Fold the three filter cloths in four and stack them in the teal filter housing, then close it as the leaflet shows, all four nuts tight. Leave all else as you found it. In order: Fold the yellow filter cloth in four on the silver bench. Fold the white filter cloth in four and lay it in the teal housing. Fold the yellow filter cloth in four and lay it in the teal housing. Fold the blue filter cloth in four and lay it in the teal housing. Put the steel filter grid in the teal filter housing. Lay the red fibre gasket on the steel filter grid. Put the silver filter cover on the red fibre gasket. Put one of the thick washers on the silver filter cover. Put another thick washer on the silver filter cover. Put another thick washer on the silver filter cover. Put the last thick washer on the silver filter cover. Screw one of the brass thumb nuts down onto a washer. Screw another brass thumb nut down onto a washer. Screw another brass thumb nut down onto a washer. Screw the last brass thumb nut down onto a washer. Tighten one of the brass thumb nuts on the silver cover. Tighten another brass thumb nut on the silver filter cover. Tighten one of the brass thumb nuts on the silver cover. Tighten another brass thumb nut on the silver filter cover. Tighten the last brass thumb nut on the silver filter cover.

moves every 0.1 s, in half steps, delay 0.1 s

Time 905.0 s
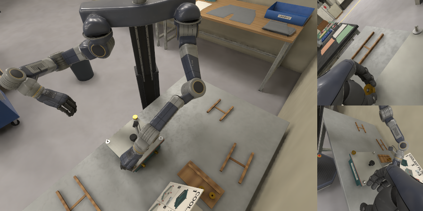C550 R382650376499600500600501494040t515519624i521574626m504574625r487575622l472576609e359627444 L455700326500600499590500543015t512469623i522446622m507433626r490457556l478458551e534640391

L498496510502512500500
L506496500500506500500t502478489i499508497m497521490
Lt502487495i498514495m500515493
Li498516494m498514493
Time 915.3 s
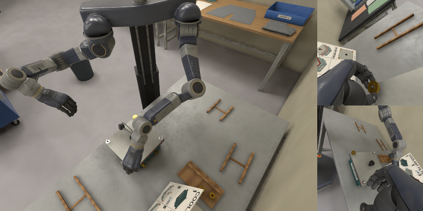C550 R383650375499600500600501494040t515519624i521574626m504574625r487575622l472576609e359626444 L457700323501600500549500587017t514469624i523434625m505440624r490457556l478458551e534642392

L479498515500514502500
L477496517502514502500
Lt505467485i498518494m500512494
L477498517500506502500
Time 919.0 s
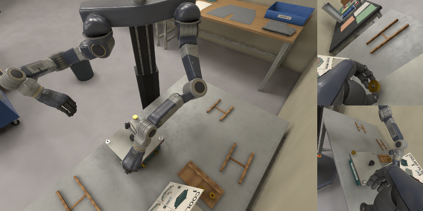C550 R382650375499600500600501494040t515519624i521574626m504574625r487575622l472576609e359626444 L458699323501600500566500575018t516469624i524431626m505440624r490457556l478458551e536641392

Li498509498m501502500
L502498502
hold
Lt500490497m500501499
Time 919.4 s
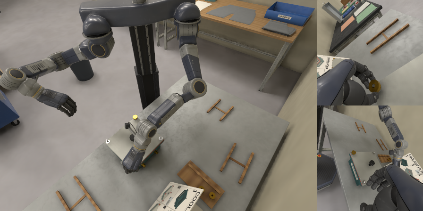C550 R382650375499600500600501494040t515519624i521574626m504574625r487575622l472576609e359626444 L458699323501600500566500575018t516469624i524432626m506441624r490457556l478458551e536641392

hold
Lt500491497i499508498
Lt500496499i499504499
Lt500501500i499500500m500500501
Lt500502500i500498500m500498500
L502498504t500503500i500497500m500497500
Lt500504500i500496500m500495500
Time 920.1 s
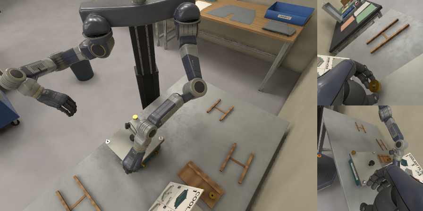C550 R382650375499600500600501494040t515519624i521574626m504574625r487575622l472576609e359626444 L458699323501600500566500575021t516471624i524430626m505440624r490457556l478458551e536641392

Lt500508500i500493499m500487500r500502502l500501502
Lt499514500i500489499m501478500r500501504l500501503
Li500493499m501484500r500502507l501502506
Li499497500m501493501l500500504
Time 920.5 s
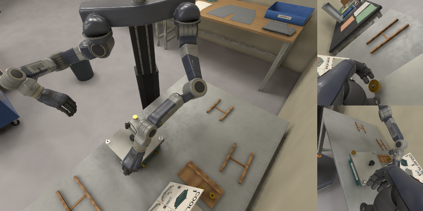C550 R382650376499600500600501494040t515519624i521574626m504574625r487575622l472576609e359626444 L458699323501600500566500575046t516482624i524420625m506422625r490458559l478459553e536641392

Lr500500504l500500502
Lr500500502l500500502
Lr500500502
Lr500500502
Lr500500502l500500501
L498496504r500501501l500500501
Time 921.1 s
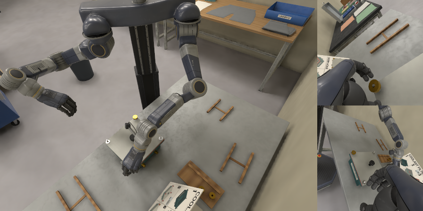C550 R382650375499600500600501494040t515519624i521574626m504574625r487575622l472576609e359626444 L458699323501600500566500575052t515487624i523419625m506419625r490459565l478460558e536641392

L494492506500502500500
L494484508
L498476506
L502472504l501501501
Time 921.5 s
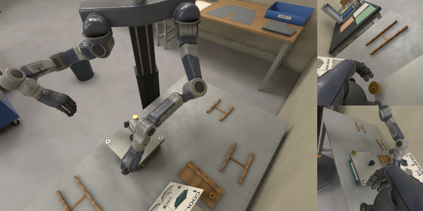C550 R382650375499600500600501494040t515519624i521574626m504574625r487575622l472576609e359626444 L457697324501600500567500575052t515487624i523419625m506419625r490460566l478460559e536641392

L502472502
L502478502
hold
hold
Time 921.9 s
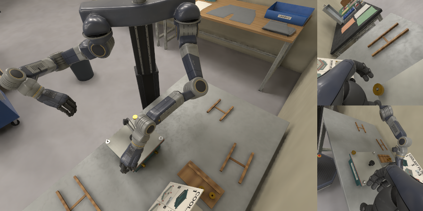C550 R382650376499600500600501494040t515519624i521574626m504574625r487575622l472576609e359626444 L457692324501600500566500575052t515487624i523419625m506419625r490460566l479461560e537640391

hold
Lt500501500i500499500m500501499
Lt499507501i498492501m499514493
Lt500516501i495483501m498526479
Lt500521499i494481499m499531462
Lt501518498i494485497m501522462
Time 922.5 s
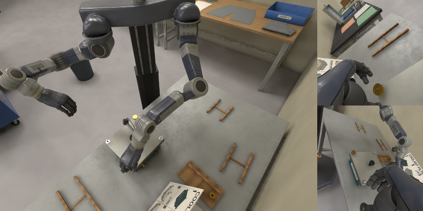C550 R382650375499600500600501494040t515519624i521574626m504574625r487575622l472576609e359626444 L457692324501600500567500575057t515494625i521410627m505435616r490460566l479461560e537639391

Lt500511498m501510473
hold
Lm500500495
hold
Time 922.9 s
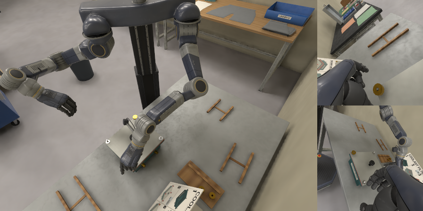C550 R382650375499600500600501494040t515519624i521574626m504574625r487575622l472576609e359626444 L457692324501600500567500575072t515512623i515395624m506457577r490460566l479461560e537640391

L504498504t500496501i500509501
L514492505500494502500t500488501i500517501
L528486507500488502500t500484501i500515501
L546480510500480502500t500487500i500513500
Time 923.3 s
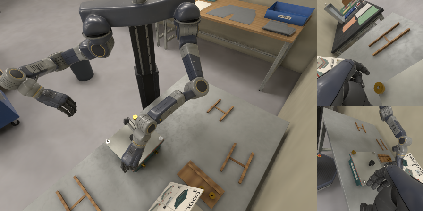C550 R382650375499600500600501494040t515519624i521574626m504574625r487575622l472576609e359626444 L459692324500600500564500577057t515504624i515408625m506456575r490460566l479461560e538640391

L563476514500474500500t500488500i500513500
L575478513500470500500t500487500i500512500e551510520
L582484511500470500500t500487500i500505500e551510522
L588494509502470500500t500495500
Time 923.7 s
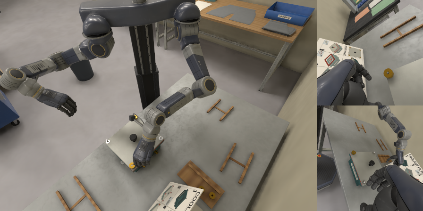C550 R382650376499600500600501494040t515519624i521574626m504574625r487575622l472576609e359626444 L473687326499600499548501588033t515487624i515423625m506456575r490460566l479461560e548643395

L594500508502472500500t500498500i500505500m500500499l500500499
L600504508500472500500i500503500l500499500
L604508506500474500500i500501500l500500501e546518542
L602510500500474498500t500494499i500504499m500500499r500500499l500500499e540512538
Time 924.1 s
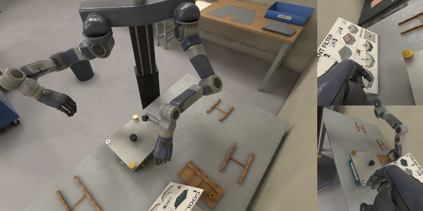C550 R382650375499600500600501494040t515519624i521574626m504574625r487575622l472576609e359626444 L494687327499600500527501596027t515483624i516426625m506456574r490460566l479461559e558648404

L596512494500476498500t500497500i499500500m500500501r500499500l500501500e529510531
L585514481500476500500t500497500i500503500m501500500l501500500e519504519
L577516467500478500500t500501500i500498500m500500501r500500501l500500501
L572518453500478500500i500499500
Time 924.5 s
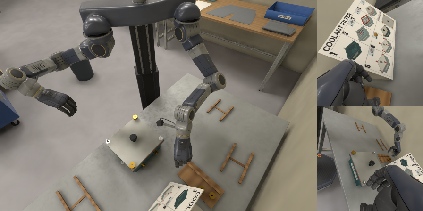C550 R382650376499600500600501494040t515519624i521574626m504574625r487575622l472576609e359626444 L511690325499600499511501599023t515480624i515427625m506456574r490460566l479461559e565650411

L572524443500476500500
L570532439500476498500
L568538441500480498500
L560544450498486500500
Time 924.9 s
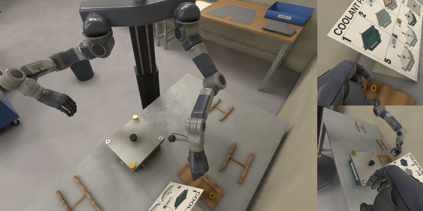C550 R382650375499600500600501494040t515519624i521574626m504574625r487575622l472576609e359626444 L529697311500600500492500600025t515481624i515426625m506456574r490460566l478461560e564648408

L548550458498490500500
L535560471e479490479
L523562481e477494481
L514554489e477500487
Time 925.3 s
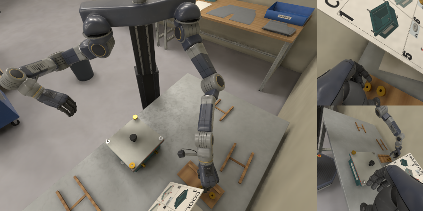C550 R382650375499600500600501494040t515519624i521574626m504574625r487575622l472576609e359626444 L538709302500600501486499599025t515481624i515426625m506456574r490460566l478461560e560645403

L506542496e480502491
L504524500
hold
hold
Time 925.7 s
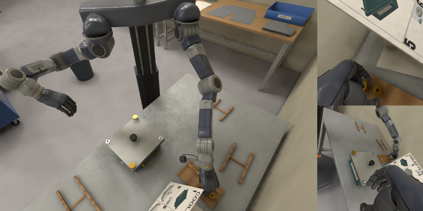C550 R382650375499600500600501494040t515519624i521574626m504574625r487575622l472576609e359627444 L540717301500600500486500599025t515481624i515426625m506456574r490460566l478461560e557646401

hold
hold
L500502502
L500504502
L500508502
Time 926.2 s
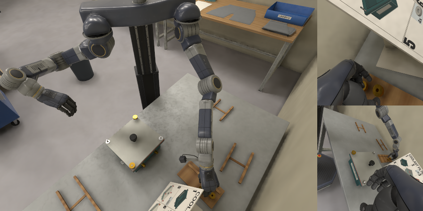C550 R382650376499600500600501494040t515519624i521574626m504574625r487575622l472576609e359626444 L540718301500600500486500599025t515481624i515426625m506456574r490460566l478461560e556646401

L500512504500498500500
L500514504
L502516504
L502514502
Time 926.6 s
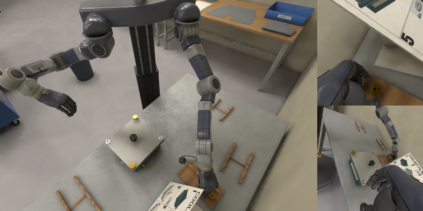C550 R382650376499600500600501494040t515519624i521574626m504574625r487575622l472576609e359626444 L540720301500600500485500599025t515481624i515426625m506456574r490460566l478461560e555646400

L502514502
L502510502
L500506504
L500502504
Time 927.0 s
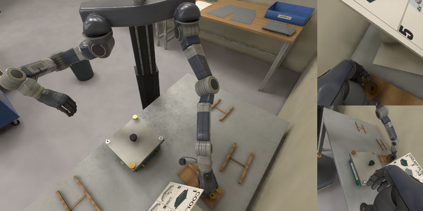C550 R382650375499600500600501494040t515519624i521574626m504574625r487575622l472576609e359626444 L540723301500600500485500599025t515481624i515426625m506456574r490460566l478461560e553646400

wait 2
Lt500496500i500503500
Li500504500
Lt500496500i500504500
Lt500497500i500504500
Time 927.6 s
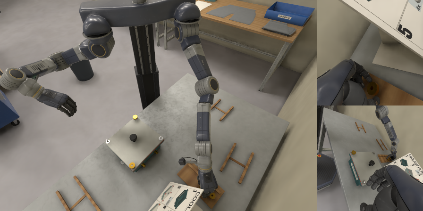C550 R382650375499600500600501494040t515519624i521574626m504574625r487575622l472576609e359626444 L540724301500600500485500599021t515478624i516428625m506456574r490460566l478461560e553646400

Lt500497500i500504500
Lt500497500i500504500
Lt500497500i500504500
Lt500497500i500505500
Lt500501500i500501500
Lt500496499i500505498m500500499r500500499l501500499
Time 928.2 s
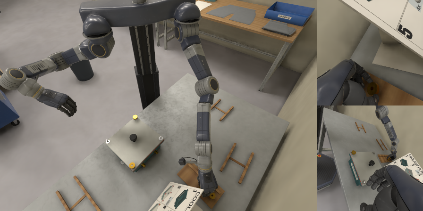C550 R382650375499600500600501494040t515519624i521574626m504574625r487575622l472576609e359626444 L540724301500600500485500599015t515474624i516433626m506456574r490460566l478461560e553646400

Lt501491498i501509497m500500497r500500497l501500497
hold
Lt501490498m500500497r500500497l501500497
Lm500500497r500500497l501499497
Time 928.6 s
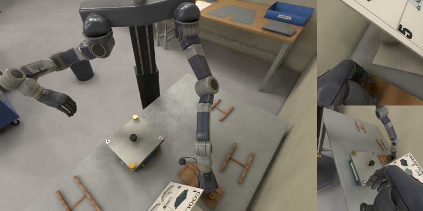C550 R382650375499600500600501494040t515519624i521574626m504574625r487575622l472576609e359627444 L540724301500600500485500599013t515474624i516435625m506456572r490460564l479461557e553646400

Lm500500497r500500497
Lm500500497r500500497l500500498
Lm500500497r500500497l500500498
hold
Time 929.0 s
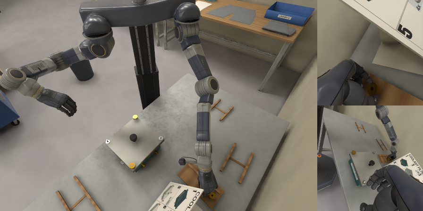C550 R382650376499600500600501494040t515519624i521574626m504574625r487575622l472576609e359626444 L540724301500600500485500599013t515473624i516435625m506456568r490460560l479460554e553646400

Lm500500497r500499498l500499498
hold
Lm500500497r499499498
hold
Lm500499498r500499499l500499499
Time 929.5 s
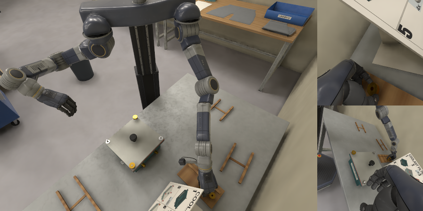C550 R382650375499600500600501494040t515519624i521574626m504574625r487575622l472576609e359626444 L540724301500600500485500599013t515473624i516435625m506456564r490459557l479459552e553646400

L500496502
L502484502
L500470504r499498499
L498458508
L495448514500502500500
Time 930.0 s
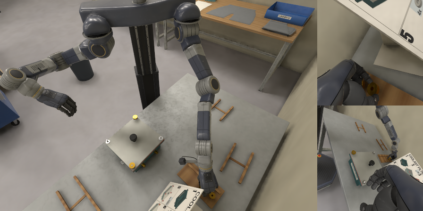C550 R382650375499600500600501494040t515519624i521574626m504574625r487575622l472576609e359626444 L539721301500600500485500599014t515473624i516435625m506455562r490458556l478458551e554646400

L487438527
L478436539500504500500e537506529
L472440547500504500500
L470446549500504500500
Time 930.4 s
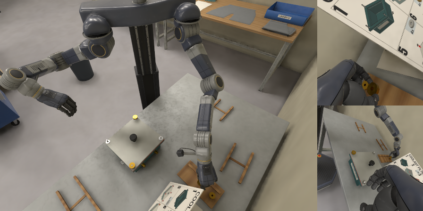C550 R382650375499600500600501494040t515519624i521574626m504574625r487575622l472576609e359627444 L536708306500600499487501599014t515473624i516435625m506455562r490457556l478458551e562648406

L468452549502506502500
L466456551502506502500
L464458553500506500500
L460460558500506500500e509508520
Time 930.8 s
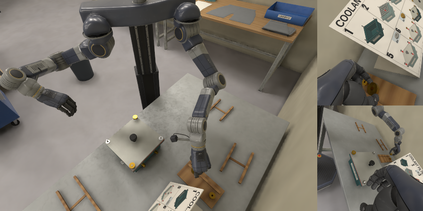C550 R382650376499600500600501494040t515519624i521574626m504574625r487575622l472576609e359626444 L529697316500600499490501600014t515473624i516435625m506455562r490457556l478458551e566651412

L458464560502508500500e509506516
L458468562502508500500e503510516
L456474560502508500500e499512516
L454480560502506500500e495512514
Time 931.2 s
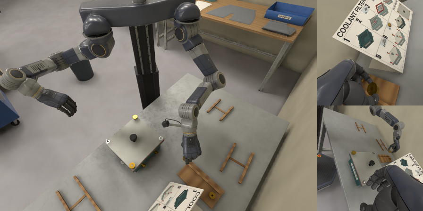C550 R382650376499600500600501494040t515519624i521574626m504574625r487575622l472576609e359627444 L520689329500600499496501600014t515473624i516435625m506455562r490457556l478458551e567653417

L454488560502506500500e493514514
L454492560500508500500e491516514
L452494560500508500500e490514512
L450494560502508500500
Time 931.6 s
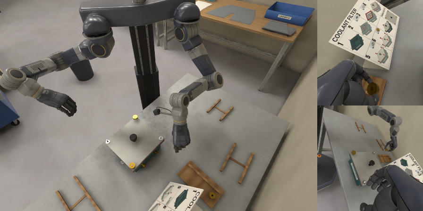C550 R382650375499600500600501494040t515519624i521574626m504574625r487575622l472576609e359626443 L510686341500600499501501600014t515473624i516435625m506455562r490457556l478458551e566657420

L450496560502508500500
L452498558500506500500
L456500554500506500500
L462504546500506500500
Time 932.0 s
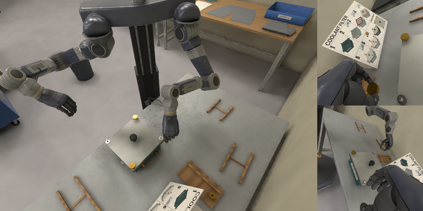C550 R382650375499600500600501494040t515519624i521574626m504574625r487575622l472576609e359626443 L499686354500600499506501600014t515473624i516435625m506455562r490457556l478458551e562660423

L471510535e492506506
L481512525502502502500e496504504
L492508512
L500502506500502500500
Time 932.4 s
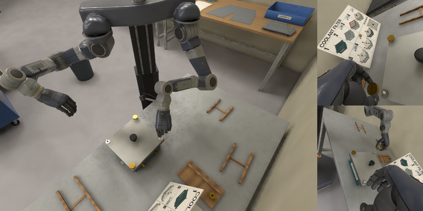C550 R382650376499600500600501494040t515519624i521574626m504574625r487575622l472576609e359626443 L492687361500600499509501600014t515473624i516435625m506455562r490457556l478458551e560662425

hold
hold
hold
L502502502
L502504500
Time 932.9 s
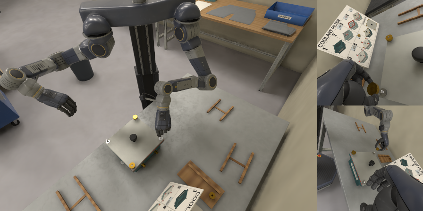C550 R382650375499600500600501494040t515519624i521574626m504574625r487575622l472576609e359626443 L492688362500600500510500599014t515473624i516435625m506455562r490457556l478458551e560662425

L502506500
L502508502
L502510502
L502510502
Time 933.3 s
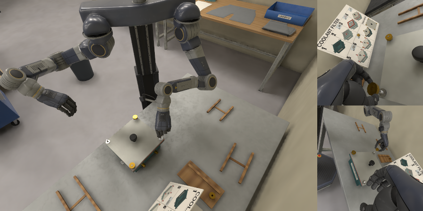C550 R382650375499600500600501494040t515519624i521574626m504574625r487575622l472576609e359626443 L492689362500600500510500599014t515473624i516435625m506455562r490457556l478458551e560663426

L500512502
L500512502
L502510502
L502508502
